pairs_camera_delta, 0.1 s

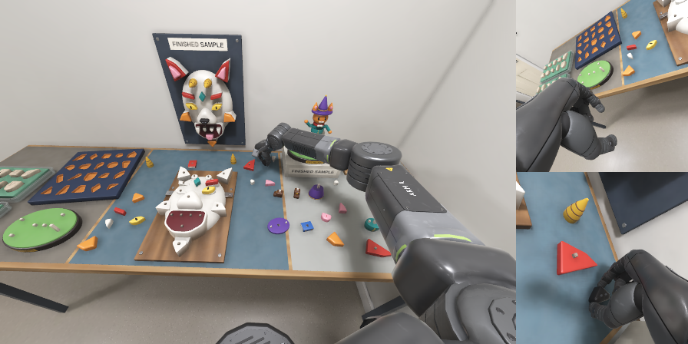R 29 -48 840, 14 64 75, -61 -55 58, 13, tips 15 27 124, 15 65 125, 7 44 66, -10 40 59, -21 39 53. L -488 224 228, -1 74 68, 35 64 -69, 24, tips 15 -20 124, 15 -74 125, 6 -44 74, -10 -40 66, -21 -39 59. Base. Camera 550, 1 -74 -68

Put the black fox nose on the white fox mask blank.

R: position x=-2 y=-21 z=-23 rotation rx=+0.0 ry=-1.1 rz=-1.0 grip=-13 thumb thumb_x=+1 thumb_y=+10 thumb_z=-3 index index_x=+2 index_y=-10 index_z=-2 middle middle_x=+0 middle_y=+0 middle_z=-2 ring ring_x=+0 ring_y=+1 ring_z=-1 little little_x=+1 little_y=+0 little_z=-1 | L: position x=+0 y=+0 z=+0 thumb thumb_x=+0 thumb_y=+0 thumb_z=+0 index index_x=+0 index_y=+0 index_z=+0 middle middle_x=+0 middle_y=+0 middle_z=+1 ring ring_x=+0 ring_y=+0 ring_z=-1 little little_x=+1 little_y=+0 little_z=+0 | base forward=+0 left=+0 turn_left=+0.0
